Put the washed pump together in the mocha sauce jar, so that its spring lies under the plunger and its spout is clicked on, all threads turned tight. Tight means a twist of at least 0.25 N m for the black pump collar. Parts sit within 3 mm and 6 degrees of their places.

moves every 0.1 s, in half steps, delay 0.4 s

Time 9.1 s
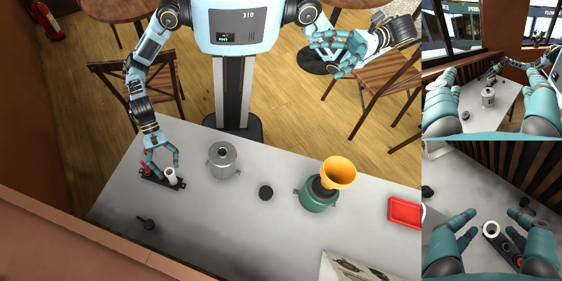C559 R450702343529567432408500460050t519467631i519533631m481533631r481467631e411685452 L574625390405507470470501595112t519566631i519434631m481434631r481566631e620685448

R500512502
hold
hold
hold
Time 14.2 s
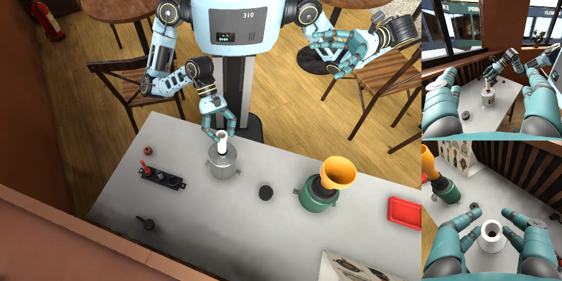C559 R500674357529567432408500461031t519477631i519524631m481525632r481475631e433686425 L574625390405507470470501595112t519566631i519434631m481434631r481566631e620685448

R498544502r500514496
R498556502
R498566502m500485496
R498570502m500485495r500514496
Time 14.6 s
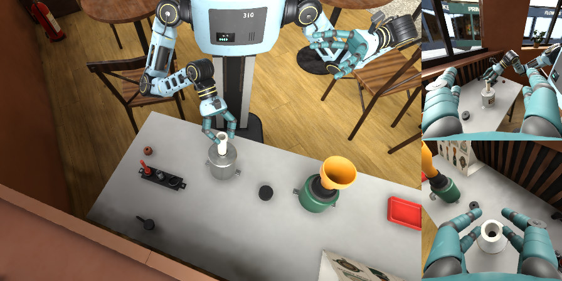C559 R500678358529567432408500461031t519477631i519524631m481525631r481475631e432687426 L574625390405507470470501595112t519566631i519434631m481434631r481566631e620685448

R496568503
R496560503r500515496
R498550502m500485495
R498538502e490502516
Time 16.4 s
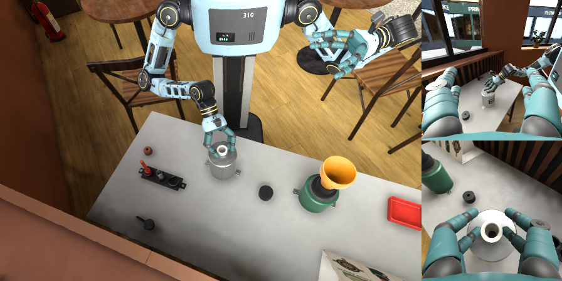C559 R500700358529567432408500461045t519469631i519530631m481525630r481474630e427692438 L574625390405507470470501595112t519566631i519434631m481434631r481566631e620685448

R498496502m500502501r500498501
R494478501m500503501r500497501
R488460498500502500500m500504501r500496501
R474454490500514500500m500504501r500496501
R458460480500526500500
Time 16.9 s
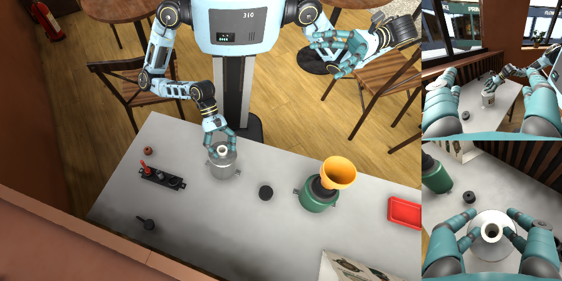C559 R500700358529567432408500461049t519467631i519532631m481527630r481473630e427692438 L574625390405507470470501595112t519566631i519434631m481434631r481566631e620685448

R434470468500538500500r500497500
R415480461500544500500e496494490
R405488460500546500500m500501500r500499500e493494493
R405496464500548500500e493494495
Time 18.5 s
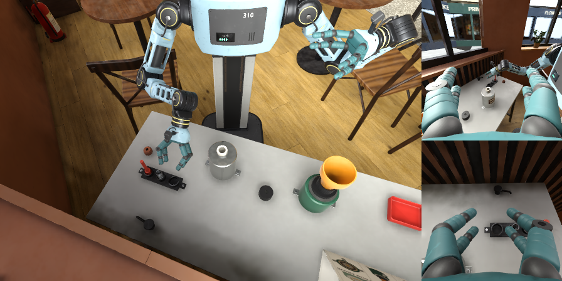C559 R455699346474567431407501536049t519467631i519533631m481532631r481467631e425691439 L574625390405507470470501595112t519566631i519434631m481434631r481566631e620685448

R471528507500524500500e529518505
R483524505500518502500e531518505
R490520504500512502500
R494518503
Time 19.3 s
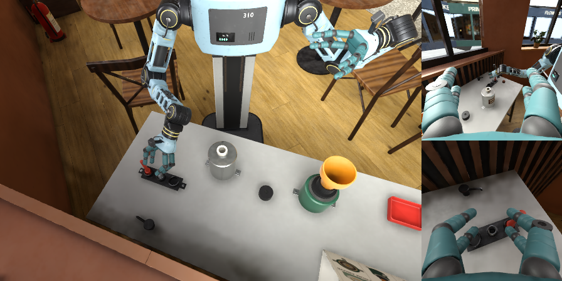C559 R436712349451567444425500566049t519467631i519533631m481532631r481467631e428694445 L574625390405507470470501595112t519566631i519434631m481434631r481566631e620685448

hold
R495514497t500505500i500495500m500495500r500505500
R493530493
R493544491t500505500i500495500m500495500r500505500e514510510
R493548495t500505500i500495500m500495500r500505500e525516514
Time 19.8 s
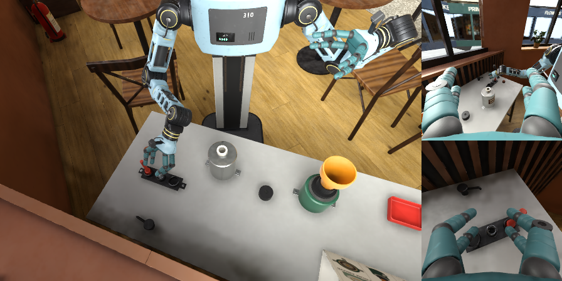C559 R436713349451567444425500566049t519467631i519533631m481532631r481467631e428695445 L574625390405507470470501595112t519566631i519434631m481434631r481566631e620685448

R496542499t500503499i500496499m500496499r500505499e523514517
R498534502t500506499i500490498m500490498r500510498
R500520502t500502500i500497500m500497500r500503500
Rt500504500i500493499m500493499r500506499
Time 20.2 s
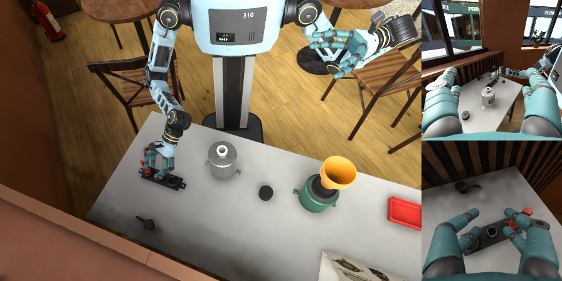C559 R435718348451567444425500566040t519472631i519528631m481528631r481472631e429695446 L574625390405507470470501595112t519566631i519434631m481434631r481566631e620685448

Rt500498501i500503501m500503501r500497501
R498500502
hold
Rt500499500
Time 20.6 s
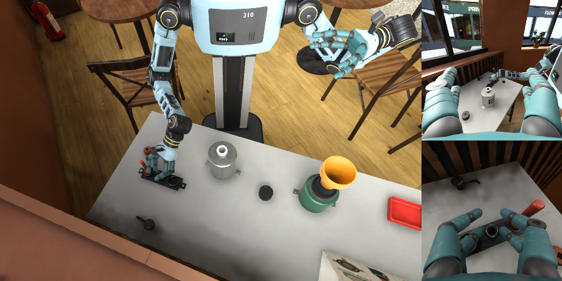C559 R435723347451567444425500566028t519477631i519522630m481522630r481478630e432697448 L574625390405507470470501595112t519566631i519434631m481434631r481566631e620685448

Rt500505500i500495500m500496500r500505500
Ri500495500r500505500
Rt500505500i500495500m500495500r500505500
Rt500505500i500496500m500495500r500504500
Rt500503499i500496499m500496499r500504499
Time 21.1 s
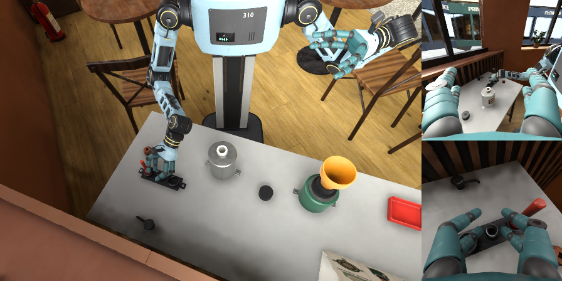C559 R435724347451567444425500566032t519475631i519524631m481524631r481476631e432697448 L574625390405507470470501595112t519566631i519434631m481434631r481566631e620685448

Rt500506498i500491497m500491497r500509497
R500486502t500508497i500488496m500488496r500513496
R502462502m500488496r500513496
R518440499500492500500m500489496r500512496
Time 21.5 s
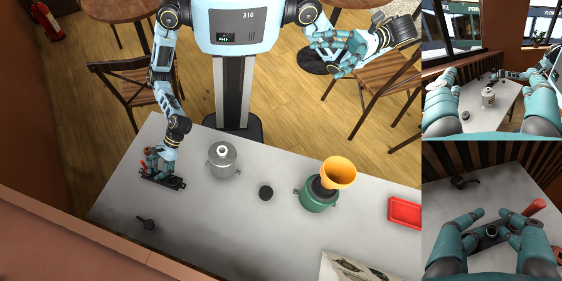C559 R435724347451567444425500566021t519481631i519519631m481519631r481481631e432697448 L574625390405507470470501595112t519566631i519434631m481434631r481566631e620685448

R540424498500478500500t500494502i500508503m500500501r500500501
R568418495500468500500t500493503e497494478
R590416492498464500500m500499501e507494467
R608418491500464500500e519494456
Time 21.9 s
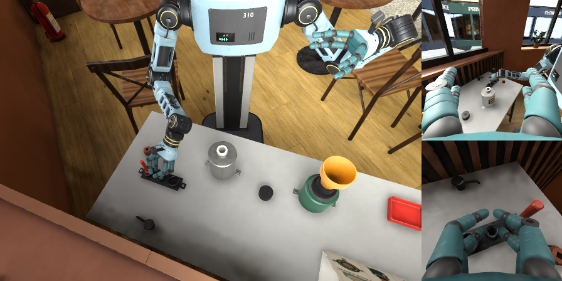C559 R435722347451567444425500566003t519489629i519509628m481517630r481484631e432697448 L574625390405507470470501595112t519566631i519434631m481434631r481566631e620685448

R618422489500464500500m500497500e531492451
R621424495500462500500r500502499e535492450
R622426503500460498500e535492454
R622428513500456498500m500497499r500503499e534492460
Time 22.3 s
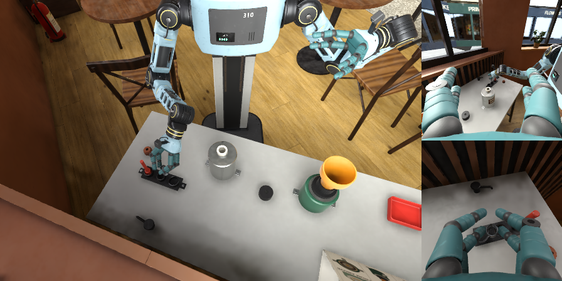C559 R444709346459567438416500555015t519484631i519515630m481518632r481482632e432696445 L574625390405507470470501595112t519566631i519434631m481434631r481566631e620685448

R621430525500454498500r500503499e533492466
R615438536500454498500e532494473
R608448546500458500500e531496479
R597458547500464500500m500497498r500504498e530498483
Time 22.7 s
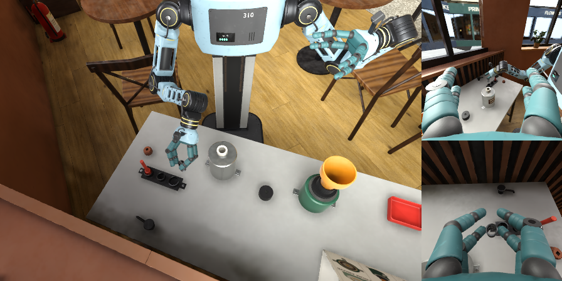C559 R464697345473567431407499536017t519483631i519516631m481518632r481482632e437695437 L574625390405507470470501595112t519566631i519434631m481434631r481566631e620685448

R584468547500468500500e526498488
R567478540500474498500
R547490531500476498500m500496499
R529500520500482498500m500496499r500504499
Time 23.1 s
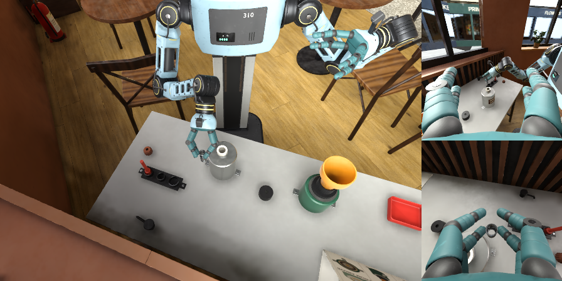C559 R484686350491567426401500512017t519483631i519516631m481517632r481482632e443694432 L574625390405507470470501595112t519566631i519434631m481434631r481566631e620685448

R514510512
R505512507
hold
Rm500495499r500505499
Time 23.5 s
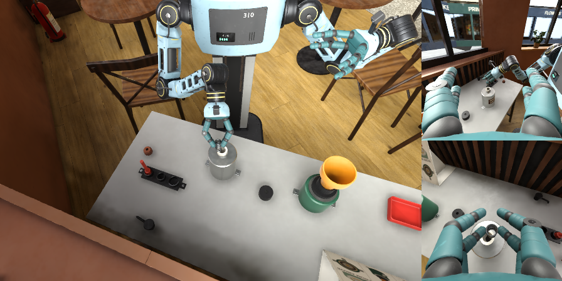C559 R497682356503567426400500496017t519483631i519516631m481518631r481483631e446694430 L574625390405507470470501595112t519566631i519434631m481434631r481566631e620685448

hold
hold
R499508504
R499518506
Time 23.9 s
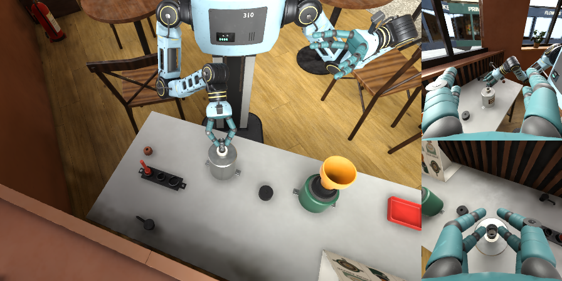C559 R499684357506567426400500491017t519483631i519516631m481517631r481483631e446695432 L574625390405507470470501595112t519566631i519434631m481434631r481566631e620685448

R501528506
R501534504r500506499
R498542502
R498546502m500494498
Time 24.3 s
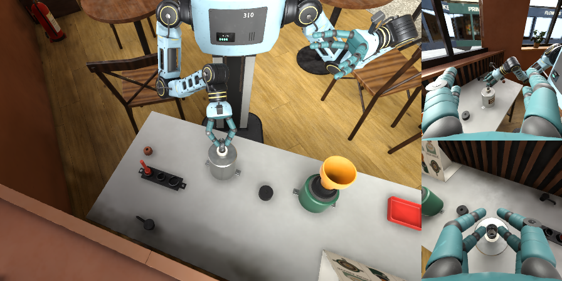C559 R499684358507567426400500491017t519483631i519516631m481517631r481483631e446695432 L574625390405507470470501595112t519566631i519434631m481434631r481566631e620685448

R498544500r500506498e483506519
R498536502
R498522500
hold
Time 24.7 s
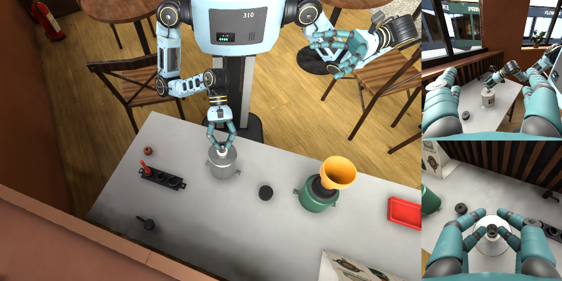C559 R499690358506567426400500491017t519483631i519516631m481517631r481483632e445696435 L574625390405507470470501595112t519566631i519434631m481434631r481566631e620685448

hold
hold
Rt500494500i500506501m500500499r500500498
Rt500492500i500509501m500504499r500496498
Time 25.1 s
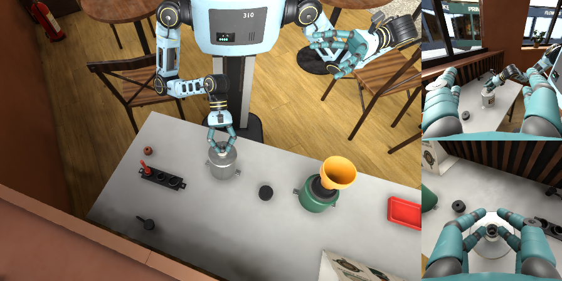C559 R499696358506567426400500491017t519483631i519516631m481517631r481483632e442697438 L574625390405507470470501595112t519566631i519434631m481434631r481566631e620685448

Ri500508500m500505499r500495498
Rm500506499r500495499
Rm500506500r500495501
Rm500504501
R496496503
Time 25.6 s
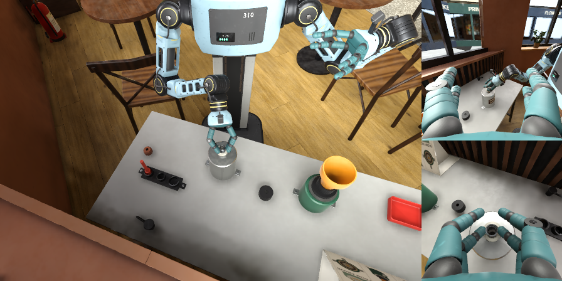C559 R499696358506567426400500491025t519479631i519520631m481518631r481481631e442697438 L574625390405507470470501595112t519566631i519434631m481434631r481566631e620685448

R482486503500496500500
R464476502500492500500
R431474499500488500500
R402480497500488500500e419482527
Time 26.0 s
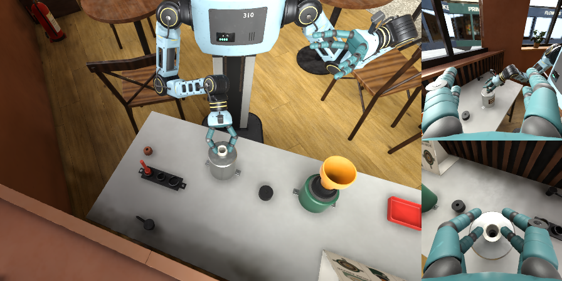C559 R499696358507567426400500491033t519475631i519525631m481524630r481476630e442697438 L574625390405507470470501595112t519566631i519434631m481434631r481566631e620685448

R380488497500488500500e401476542
R368496495500488500500e393468553
R364498495500488500500e395460563
R362500496500488500500e399452567
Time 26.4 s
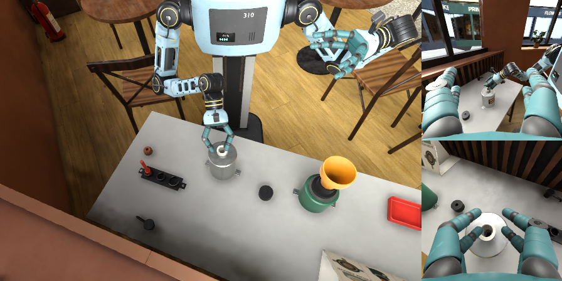C559 R496694358508567426401500489033t519475631i519525631m481525631r481475631e438696439 L575625390405507470470501595112t519566631i519434631m481434631r481566631e620685448

R362500496500486500500
R362502496500486500500
R362502496498484500500
R364502495498484500500
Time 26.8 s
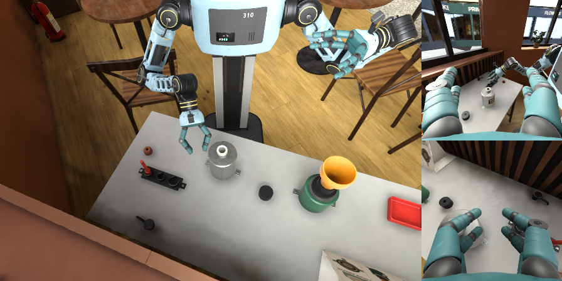C559 R475693357515567427402500480033t519475631i519525631m481525631r481475631e422692447 L574625390405507470470501595112t519566631i519434631m481434631r481566631e620685448

R374502496498486500500
R384502496500488500500
R398504496500490500500
R413508498500490502500
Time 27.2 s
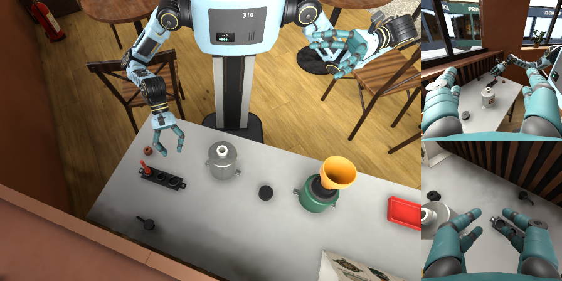C559 R455693356520567429404501473033t519475631i519525631m481525631r481475631e407683458 L574625390405507470470501595112t519566631i519434631m481434631r481566631e620685448

R431514497500492502500
R449520500500494502500
R470520501500496500500
R486520502
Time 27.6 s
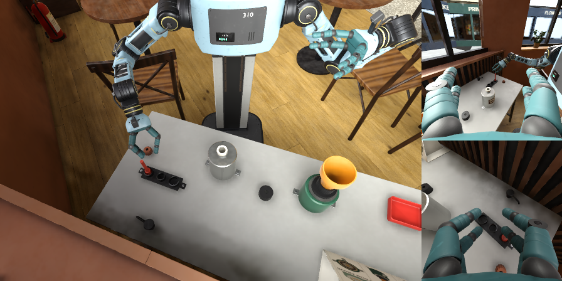C559 R433694355527567431407501464033t519475631i519525631m481525631r481475631e401676465 L574625390405507470470501595112t519566631i519434631m481434631r481566631e620685448

hold
hold
hold
R500500502
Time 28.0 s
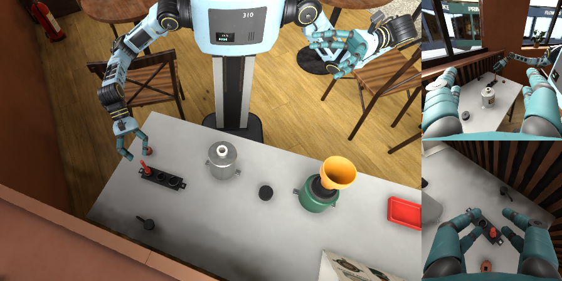C559 R423696354530567432408500460033t519475631i519525631m481525631r481475631e400674467 L574625390405507470470501595112t519566631i519434631m481434631r481566631e620685448

hold
hold
hold
hold
R502498502
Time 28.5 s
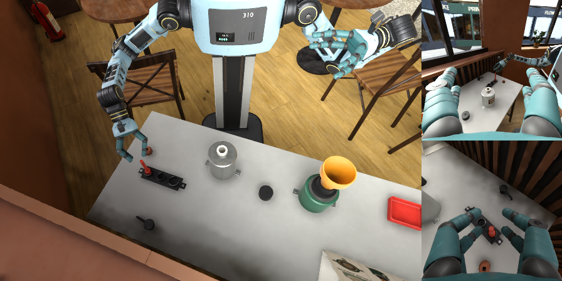C559 R422698354530567432408500460033t519475631i519525631m481525631r481475631e401675467 L574625390405507470470501595112t519566631i519434631m481434631r481566631e620685448

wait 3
R505514495t500504500i500496500m500495500r500504500
R509530491t500504499i500495499m500495499r500505499
R508544489t500503500i500496500m500496500r500504500
R505548493t500503499i500496499m500496499r500504499
R504544499t500499500i500501500m500501500r500499500
R500534502t500503499i500496499m500495499r500504499
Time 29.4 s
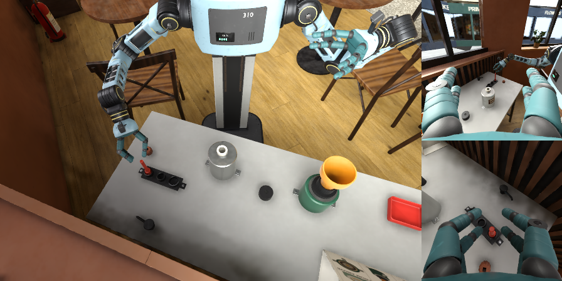C559 R423699354530567432408500460030t519477631i519524631m481523631r481477631e401675467 L574625390405507470470501595112t519566631i519434631m481434631r481566631e620685448

R500520502t500500501i500500501m500501501r500499501
Ri500500501
Rm500502501
Rt500499500
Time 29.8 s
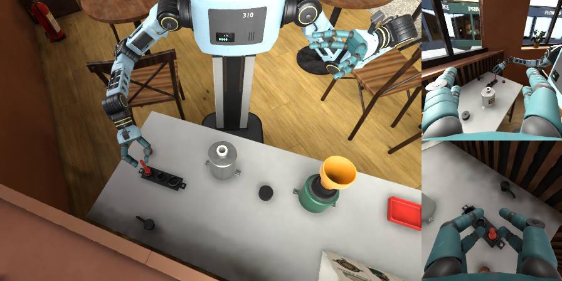C559 R424706352530567432408501460024t519480631i519520630m481520630r481480630e403677466 L574625390405507470470501595112t519566631i519434631m481434631r481566631e620685448

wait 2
Rt500505500i500494500m500495500r500505500
hold
Rt500505500m500495500r500505500
Rt500506500i500494500m500495500r500505500
Rt500505500i500494500m500495500r500505500
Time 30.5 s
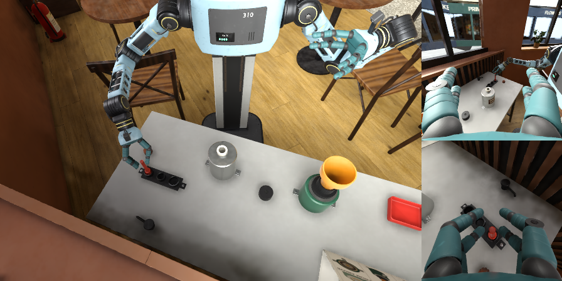C559 R424709352530567432408500460025t519479631i519520631m481520631r481479631e403678466 L574625390405507470470501595112t519566631i519434631m481434631r481566631e620685448

Rt500505500m500495500r500505500
Rt500506500i500494500m500497500r500503500
Rt500505500i500494500m500500499r500500499
Rt500506500i500494500m500500499r500500499
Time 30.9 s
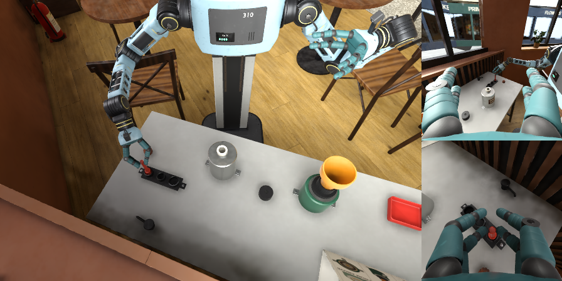C559 R424709352530567432408500460013t519485631i519514631m481515631r481485631e403678466 L574625390405507470470501595112t519566631i519434631m481434631r481566631e620685448

Rt500502499i500496498m500493498r500507498
R502488502t500504497i500492495m500488496r500512496
R505468503t500501498i500497497m500492498r500507498
R522446501
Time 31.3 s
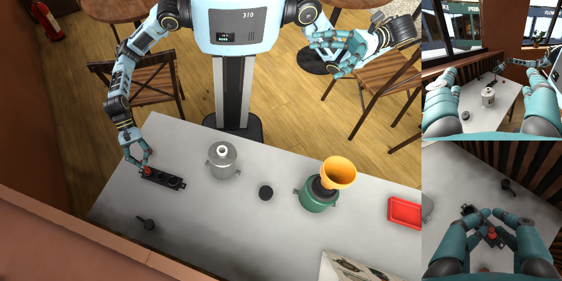C559 R424709352530567432408500460000t519492631i519508631m481513632r481486632e403678466 L574625390405507470470501595112t519566631i519434631m481434631r481566631e620685448

R553434500
R582428495
R604430494
R614432494
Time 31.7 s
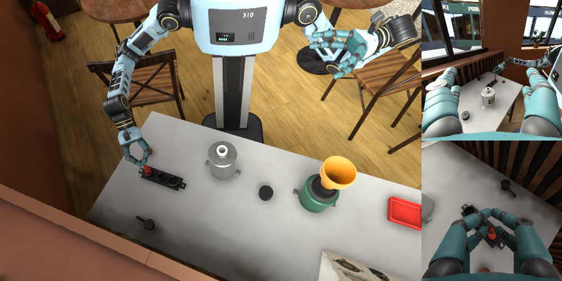C559 R424707352530567432408500460000t519493630i519506630m481512631r481488631e403678466 L574625390405507470470501595112t519566631i519434631m481434631r481566631e620685448

R621434495
R621436497
R621436499
R622438503
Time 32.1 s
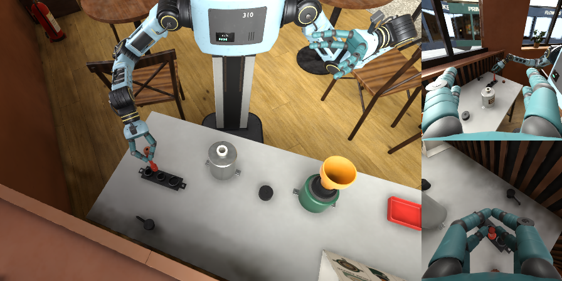C559 R435697351530567432408500460000t519493630i519506630m481512632r481487631e402677462 L574625390405507470470501595112t519566631i519434631m481434631r481566631e620685448

R625440507
R623442511
R622442517
R617446522
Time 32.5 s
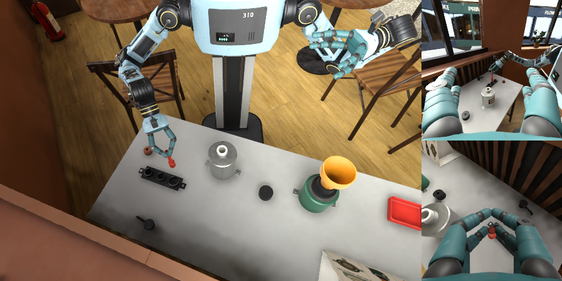C559 R455686350529567432408500460000t519493630i519506630m481512632r481487631e406679450 L574625390405507470470501595112t519566631i519434631m481434631r481566631e620685448

R609452525
R597460527e560496434
R585468525
R571478523
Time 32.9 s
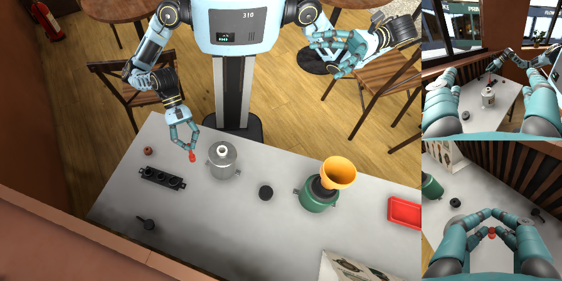C559 R472678351529567432408500460000t519493630i519506630m481512632r481487631e415682436 L574625390405507470470501595112t519566631i519434631m481434631r481566631e620685448

R558488521
R541498516
R524508510
R511510504
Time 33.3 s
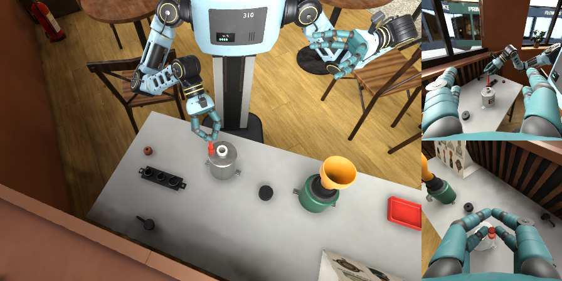C559 R492670355529567432408500460000t519493630i519506630m481512632r481487631e426682424 L574625390405507470470501595112t519566631i519434631m481434631r481566631e620685448

hold
R498504502
hold
hold
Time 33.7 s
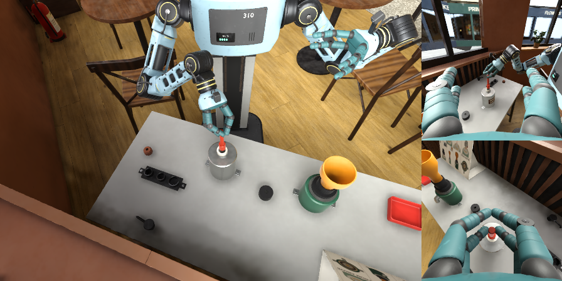C559 R500669358530567432408500460000t519493630i519506630m481512632r481487631e432682420 L574625390405507470470501595112t519566631i519434631m481434631r481566631e620685448

hold
hold
hold
R496498503
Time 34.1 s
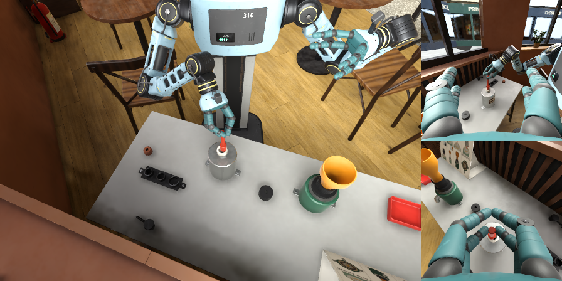C559 R501670358530567432408500460000t519493630i519506630m481512632r481487631e432682421 L574625390405507470470501595112t519566631i519434631m481434631r481566631e620685448

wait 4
R494506501
R490512502
R490520502
R494524501
R496532503
R498538502
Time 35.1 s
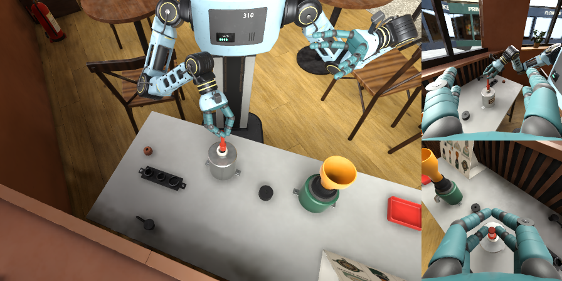C559 R500670358530567432408500460000t519493630i519506630m481512632r481487631e431683421 L574625390405507470470501595112t519566631i519434631m481434631r481566631e620685448

R498540502
R498540502
R498534502
R498526502
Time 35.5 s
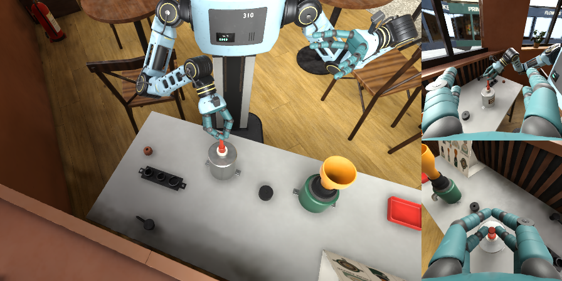C559 R499674358530567432408500460000t519493630i519506630m481512632r481487631e430684424 L574625390405507470470501595112t519566631i519434631m481434631r481566631e620685448

R499516504
hold
hold
hold
